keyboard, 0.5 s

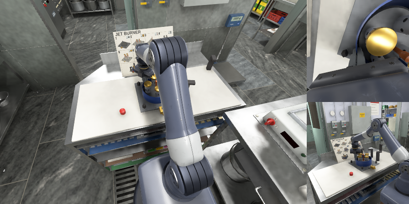R -53 579 612, 0 100 0, 83 0 -55, 2. Base. Head -14 52. Camera 647, 0 79 61, 100 0 0

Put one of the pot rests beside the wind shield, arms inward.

> a1 r3 z13
